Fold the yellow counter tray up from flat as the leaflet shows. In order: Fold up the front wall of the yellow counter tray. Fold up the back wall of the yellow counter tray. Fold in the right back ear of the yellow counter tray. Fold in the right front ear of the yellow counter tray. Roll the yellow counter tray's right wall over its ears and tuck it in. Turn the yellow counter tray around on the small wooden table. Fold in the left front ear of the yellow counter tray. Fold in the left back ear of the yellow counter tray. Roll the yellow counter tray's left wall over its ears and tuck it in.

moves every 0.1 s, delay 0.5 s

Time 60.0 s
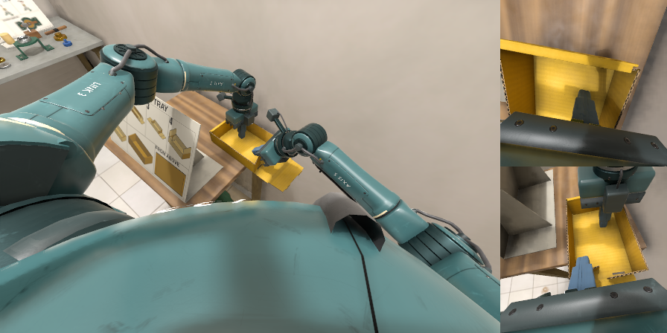C556 R512616347445570546564499577008e591589261 L498632381496600495571506571000e450547337 E522556

R541528495506496508500e512500473
R534533498506496508500e499507479
R524540498505498508500e485516483
R514543496505499507500
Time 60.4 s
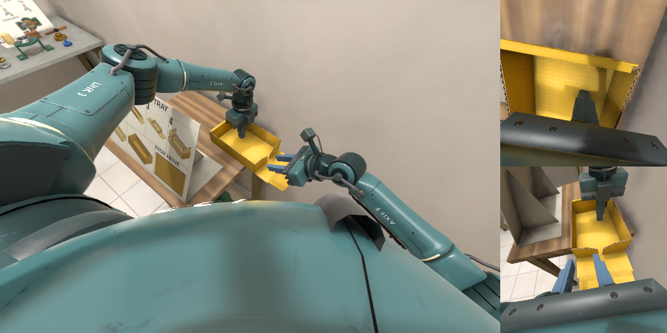C556 R527616334435556551561500579044e606590242 L498632381496600495571506571000e450547337 E522556

R505529497503500504500
R501510500
R500502501500500500500
hold
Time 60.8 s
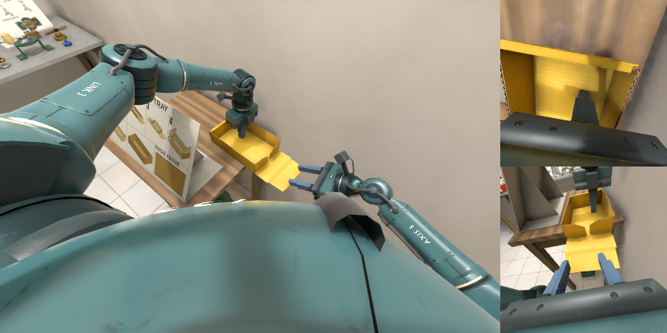C556 R544628331426543552557500582052e607593232 L498632381496600495571506571000e450547337 E522556

hold
R495509512501500501500
R490516522501500503500
R484511527500500502500
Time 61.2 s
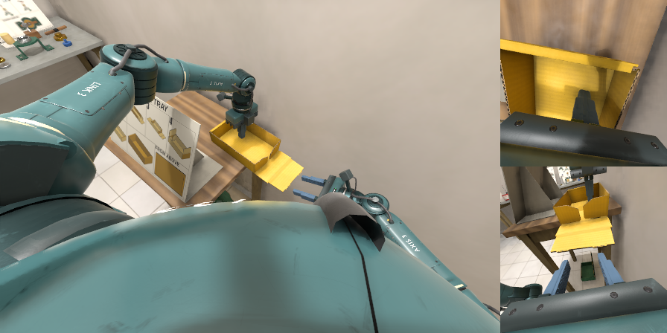C556 R546637330424537553557500582052e602596230 L498632381496600495571506571000e450547337 E522556

R482500526499501499500
R489490517498504496500
R498482507496506495500
R503475501496507494500
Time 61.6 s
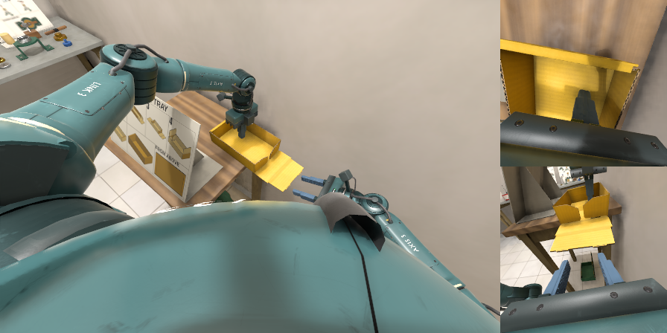C556 R545639333423535553557499582052e597598234 L498632381496600496571506571000e450547337 E522556

R503471501496508494500
R499475502494509494500e520484504
R496480505492510494500e508492506
R493484507492512493500e496500508
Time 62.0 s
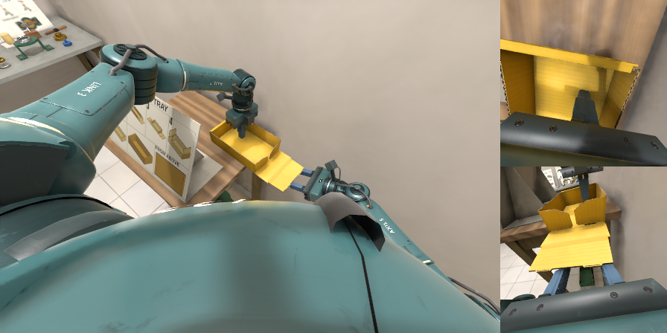C556 R539638341426538555560500580052e598596240 L498632381496600495571506571000e450547337 E522556

R491486509492514493500
R490488510491515494500
R490493509491516494500
R491496508491516494500
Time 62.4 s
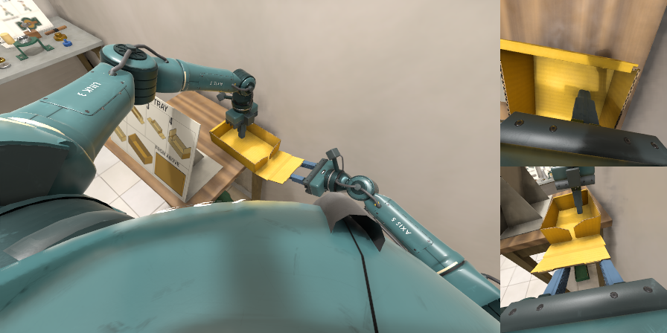C556 R540627341437549560569500573052e606590241 L498632381496600495571506571000e450547337 E522556

R493496507491516495500
R494498506490516496500
R495499504489516497500
R495499503489516497500
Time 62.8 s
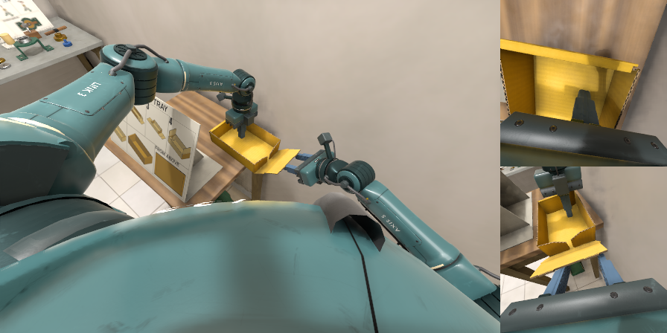C556 R537620344454562564581500558052e599593245 L498632381496600496571506570000e450547337 E522556

R495499503490515497500e481495521
R495499503490515498500e487490523
R495499502491516498500e490488524
R495499502491516499500e490488523
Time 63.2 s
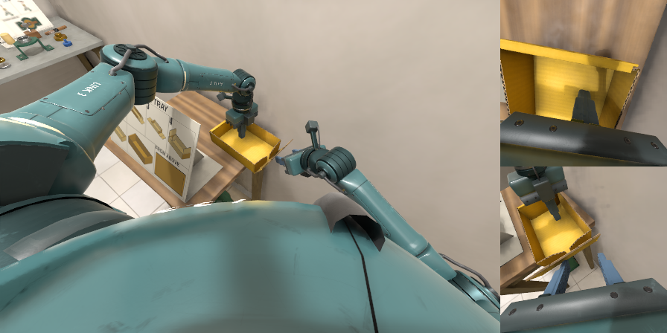C556 R534618346474573564593500538052e589596252 L498632381496600496571506570000e450547337 E522556

R495499502491516500500e489487521
R495499501492516501500e489487520
R495499501492516500500e489486520
R494498501492516501500e488485520
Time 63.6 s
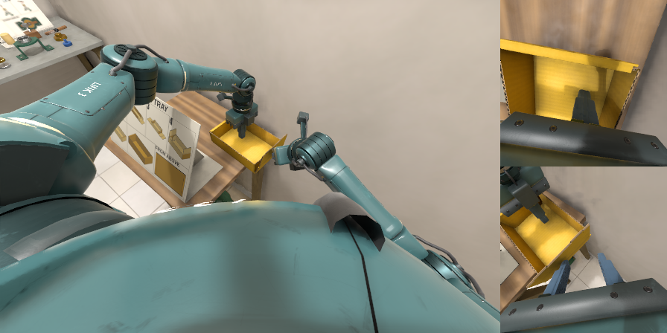C556 R532617346491582556599500515052e582593261 L498633381496600496571506570000e450547337 E522556

R494496502492516502500e488484518
R493496502493516502500e488484517
R493497503493516502500e487484517
R491499504493516503500e486485516
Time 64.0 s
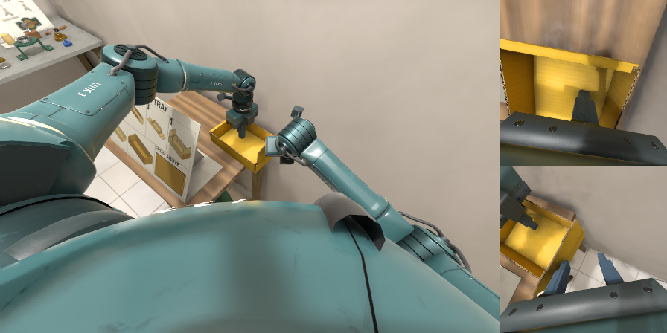C556 R530616346504588547600500491052e578587270 L498632381496600496571506570000e450547337 E522556

R490500506493517504500e486485514
R489502507494517504500e484484513
R488504509495516504500e484484512
R488509510497514503500e485486510
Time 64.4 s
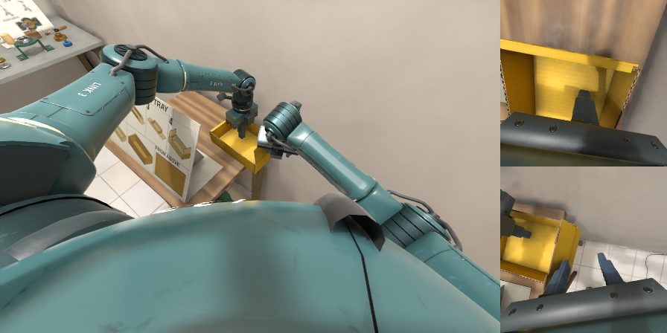C556 R527615346512593534595500467052e572580278 L498633381496600496571506570000e450547337 E522556

R489514510498512502500e486489507
R493518510499507502500e490491505
R496521509500503501500e495493504
R499523508e497495502
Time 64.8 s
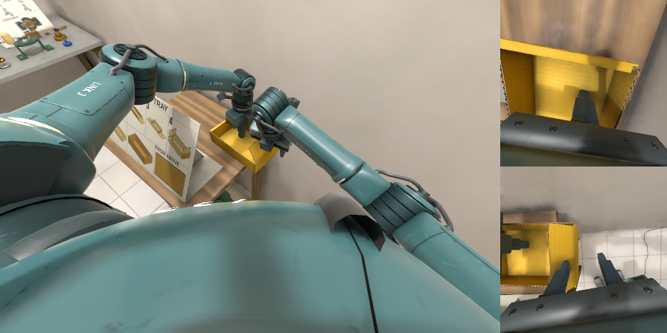C556 R523614347515597521583499445051e566573283 L498632381496600496571506571000e450547337 E522556

R500523507500501500493e497496501
R502520505e498499500
R503516502500500500472e499502499
R504510500
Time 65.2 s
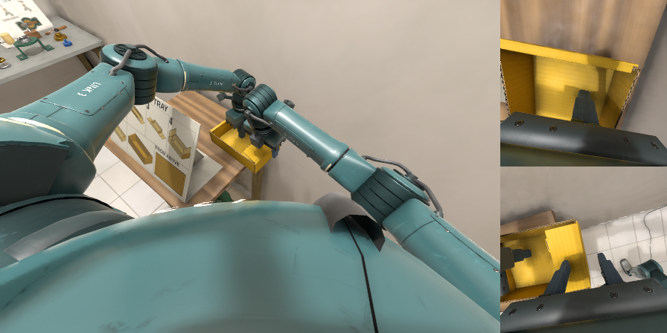C556 R520620351515597516575500434052e561569286 L498632381496600496571506571000e450547337 E522556

R504505499499500500464
R504502499
R503501499
R502501500
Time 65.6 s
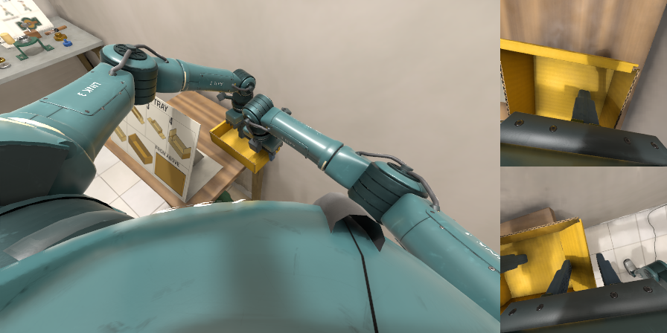C556 R519627353515597517574500432041e560568287 L498632381496600496571506571000e450547337 E522556

R501501501499499498500
hold
hold
R500507502
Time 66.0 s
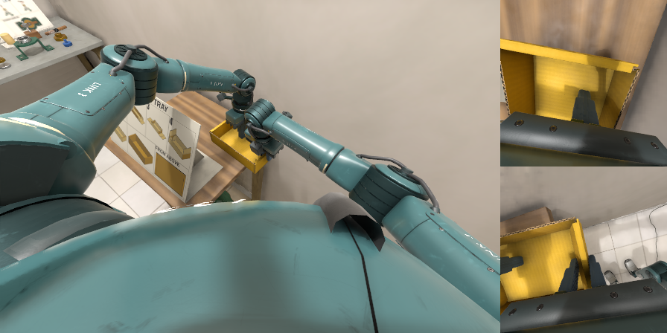C556 R520628352514598517574502432015e562569286 L498633381496600496571506571000e450547337 E522556

R500512501500499500506
R501518501
R501522501
R500521501
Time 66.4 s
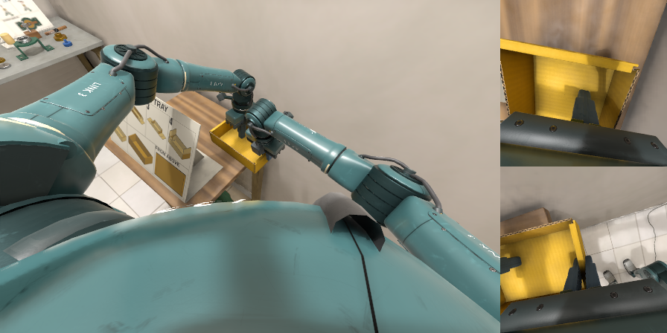C556 R521628352515598516574500432008e561569286 L498633381496600496571506571000e450547337 E522556

R500516501499500500515
R500509501499500500510
R499489502
R500474502
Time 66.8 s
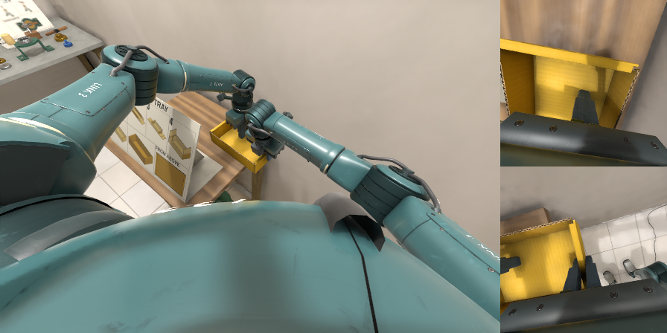C556 R521629352515597517574500433009e561569287 L498633382496600496571505571000e450548337 E522556

R501463502
R501468501
R500481501500500501480
R500493502
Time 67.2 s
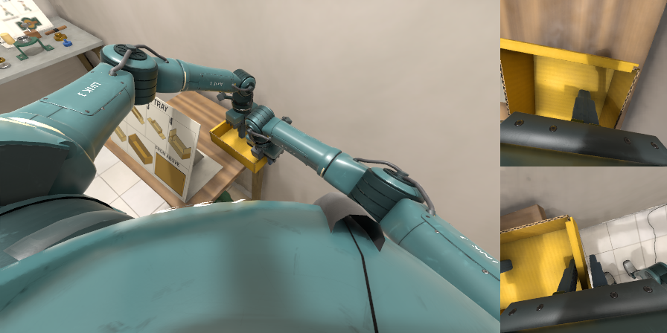C556 R521632352516597516574499432020e560569286 L498632381496600496571506571000e450547337 E522556

R500500502
R499510501
R500517501
R500518501
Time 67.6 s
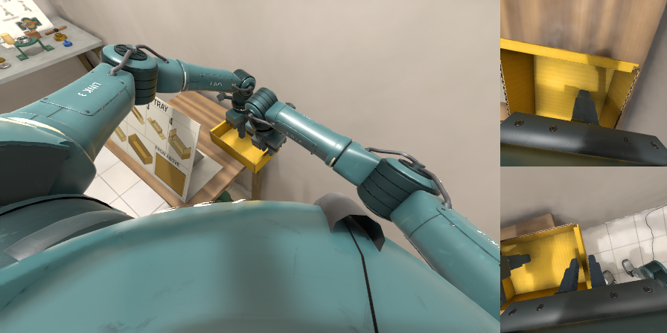C556 R521619352515597517574500433015e564565288 L498633381496600496571506571000e450547337 E522556

R501519501
hold
R502519500
hold
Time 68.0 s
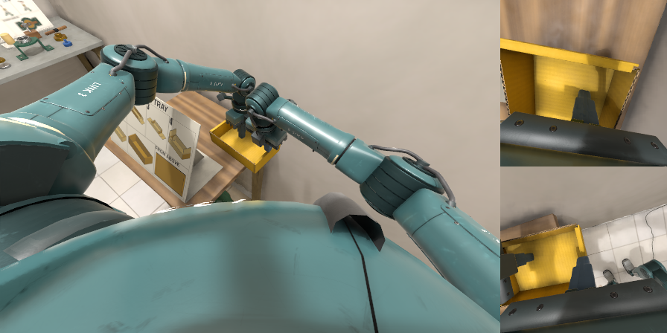C556 R521620352515597517574500433000e564566288 L498633381496600496571506571000e450547337 E522556

hold
R502506501
R503493500499499500500 L499511498
R508478494501496499500 L498508499499500501500
